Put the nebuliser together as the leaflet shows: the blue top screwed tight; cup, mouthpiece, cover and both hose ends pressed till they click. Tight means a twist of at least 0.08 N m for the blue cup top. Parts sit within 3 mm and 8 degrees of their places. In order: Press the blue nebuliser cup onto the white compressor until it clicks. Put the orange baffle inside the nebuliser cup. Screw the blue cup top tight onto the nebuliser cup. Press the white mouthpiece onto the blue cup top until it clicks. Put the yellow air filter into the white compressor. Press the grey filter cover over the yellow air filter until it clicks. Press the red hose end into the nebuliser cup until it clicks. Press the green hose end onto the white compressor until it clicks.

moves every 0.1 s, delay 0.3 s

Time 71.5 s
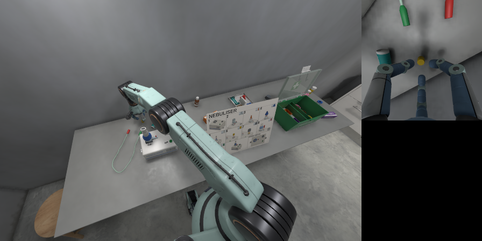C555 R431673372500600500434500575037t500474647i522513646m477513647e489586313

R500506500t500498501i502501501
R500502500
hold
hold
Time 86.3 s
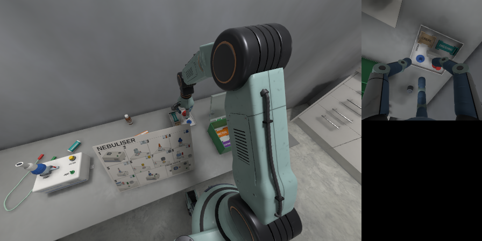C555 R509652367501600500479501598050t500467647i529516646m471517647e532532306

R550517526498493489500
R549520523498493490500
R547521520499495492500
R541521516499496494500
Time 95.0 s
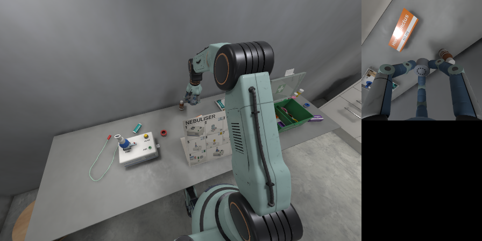C555 R520650390500600500443500582030t500478646i520512646m480512646e537543317

B497524500
B497522500
B497520500
Rt500509497m513491494 B498518500
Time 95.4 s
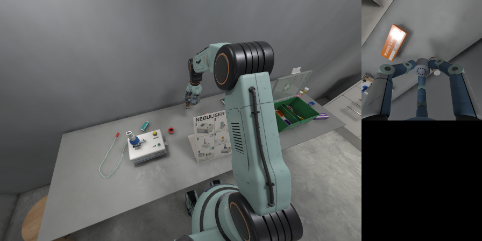C556 R520650390500600500443500582030t500478646i520512646m480512646e537543317

B498515500
B498512500
B499509500
B499507500
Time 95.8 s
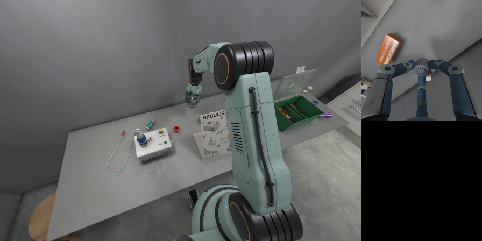C555 R520650390500600500443500582030t500478646i520512646m480512646e537543317

B499504500
hold
hold
hold
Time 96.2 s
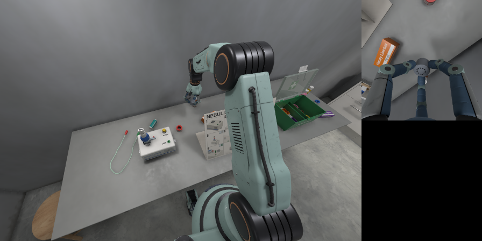C555 R520650390500600500443500582030t500477646i520512646m480511646e537543317

hold
hold
R492499491
R483498481
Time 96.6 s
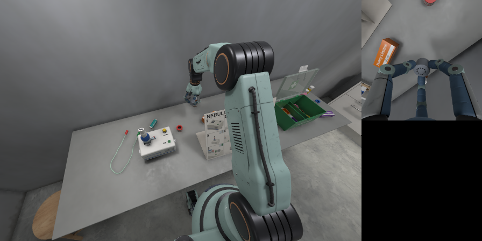C556 R520650390500600500443500582030t500477646i520512646m480511646e536543317

R474496472501499498500
R468495466501497496500
R463494461501496495500
R461493459501495493500
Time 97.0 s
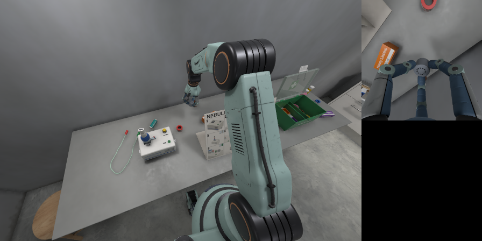C556 R516649386500600500443500582030t500477646i520512646m480511646e535541314

R460494457502493491500
R460495456502493490500
R461497457501494491500
R462498459500495493500
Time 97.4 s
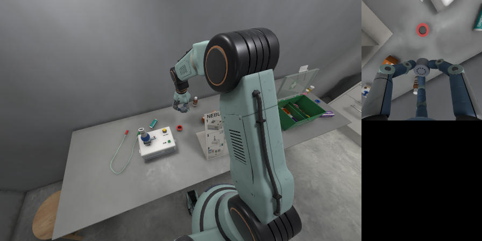C555 R501647370508600502438503579030t500477646i520512646m480511646e527533305

R467500464500497495500
R473502470
R481504479499499499500
R488505487
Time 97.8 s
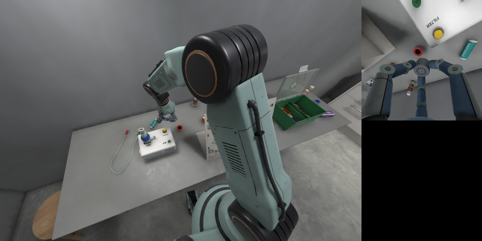C555 R484645350521598506432510572030t500477646i520512646m480511646e516530295

R494504494
hold
hold
R500500500t500510496i489493495m513493494
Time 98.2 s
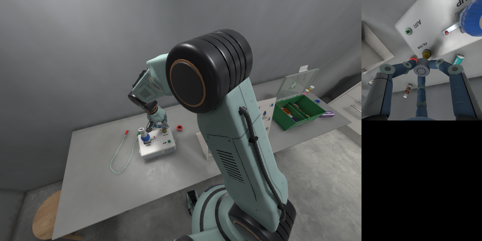C555 R475647340524597506431512571030t500477646i520512646m480511646e511530292

hold
hold
hold
R501506499500500502500
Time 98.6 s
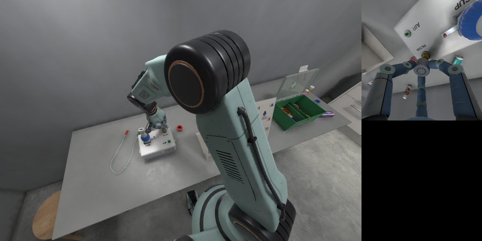C555 R475647340523597506431512571030t500477646i520512646m480511646e511530292

R501511499501500504500
R500511500
R500508500500500501500
R500505500
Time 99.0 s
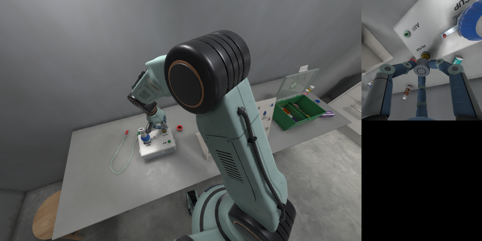C555 R475648340522597506431511571030t500477646i521511646m480512646e511530292

hold
hold
hold
R500501500
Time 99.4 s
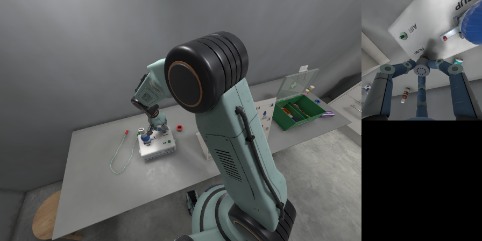C556 R475652340520598507431509571030t500477646i521511646m480512646e511531293

R500503500
R500505500
R500506500
R500506500i488494495m512491494
R500505500
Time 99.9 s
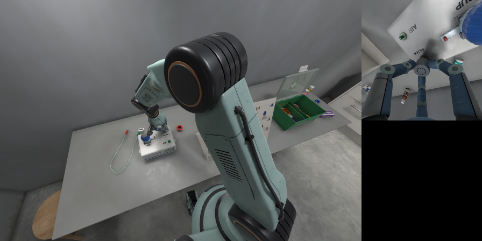C555 R475653340520598507431509571030t500477646i521511646m480512646e510532293

R500505500
R500506500
R500506500
hold
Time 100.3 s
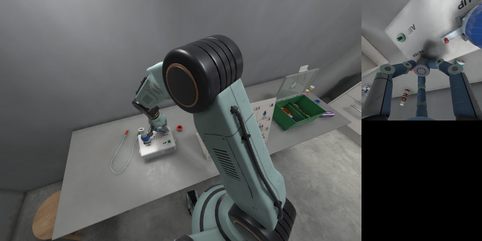C555 R475655340520598507431509571030t500477646i520512646m480511646e509533294

hold
hold
R500501500t500517492i480488489m522487487
R500504500t500526486i470482479m532482477
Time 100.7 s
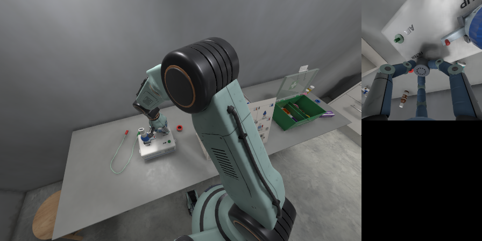C556 R475657339520598507431509571030t500477646i520512646m480511646e509534295

R500505500t500527485i469482478m533481476
R500506500t500527484i469482478m534481475
R500508500t500529483i467481476m535479473
R500510500t500530482i466480474m537478470
R500512500t500532480i464479471m539478468
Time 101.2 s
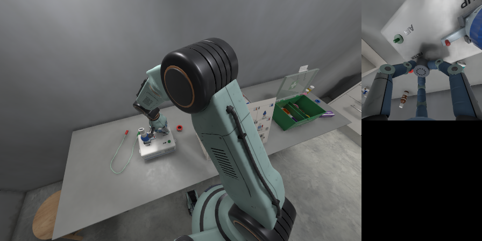C555 R475658340520598507431509571028t500478646i519511645m480511645e508534295

R500513501i464479471
R499501501t500533479
R500500501
R500502501
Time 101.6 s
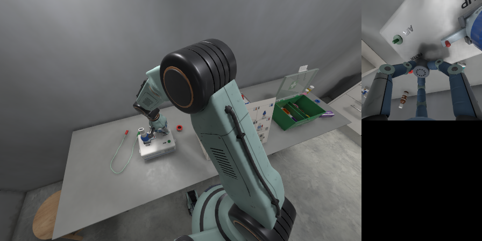C555 R475659340519598507430509571028t500478645i518511644m480511645e508535296

hold
hold
hold
R500500500
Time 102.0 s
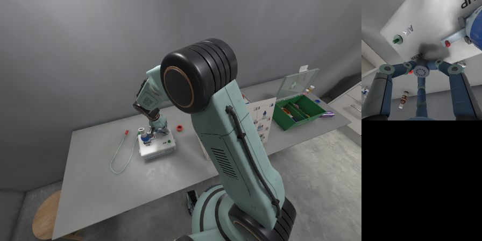C555 R475658340520598507431509571028t500479645i518511644m480511645e508534295

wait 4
Rt500519491i477487487m525486486
R500501501t500502499i497498499m503498499
Rt500498500i501501500m499501500
Rt500497500i503502500m497502500
R501502500
Ri501501500
hold
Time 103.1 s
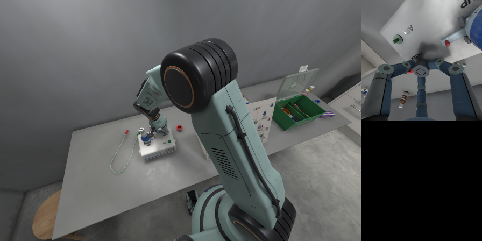C555 R475658340519598507431509571032t500476646i520512645m479512646e508534295

hold
R500499500
R500498500
R500494500
R500486500
R498481500
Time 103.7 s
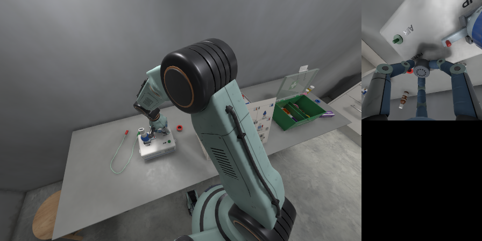C555 R475658340520598507431509571036t500475645i522513645m477513646e508534295

R495480501500499500500
R488481503501497500500t500498500i501500500m499501500
R477484505501494499500t500497501i502501502m498501501
R465484507503489498500t500497501i503501502m498502501
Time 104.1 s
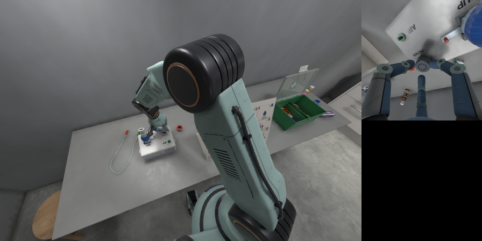C555 R475653340520598507431509571036t500475645i522513645m477513646e510532293

R454485508505481496500t500498501
R451487506507474494500
R456491503508470492500t500499500
R461494501508468490500
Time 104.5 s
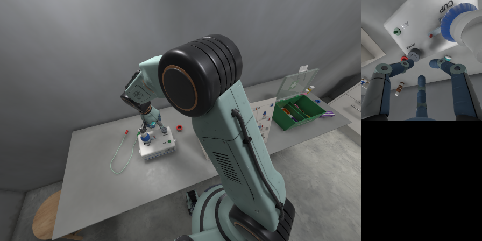C556 R465645342520597511424508564040t500472646i524514646m476514646e507532291

R466497498508468489500i501501500
R468500496508469487500
R470502494509469485500
R473505492509470484500
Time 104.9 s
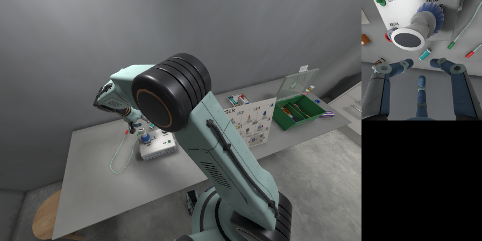C555 R446641344522592531405514527042t500471646i525514647m475515647e496538287

R474508490508471482500
R475511489508473480500
R476514489509474479500
R475519488509475477500
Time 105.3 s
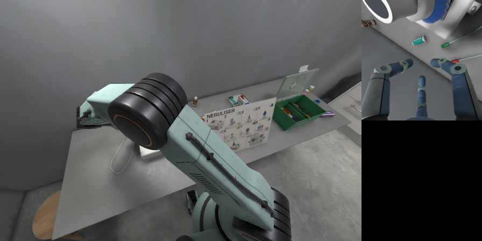C555 R432641342522582553408535484043t500471646i526515647m475515647e487543282

R475523487509477476500
R473530488509478475500
R471538490508480475500
R473542493507483478500
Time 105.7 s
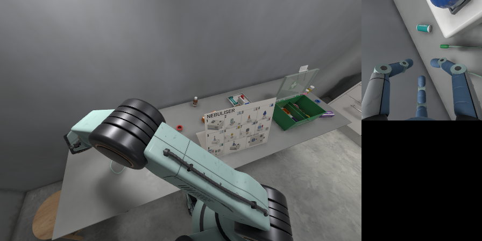C555 R422647338521567571437564457043t500471646i526515647m475515647e477553276

R477541497506488485500
R483535502504493491500
R490525505502497495500
R495515506501498498500
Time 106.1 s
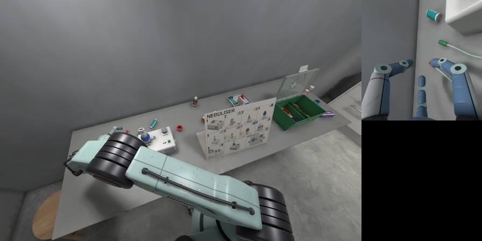C555 R410662334519551584479586453043t500471646i526515647m475515647e465576270

R498507504
hold
hold
hold
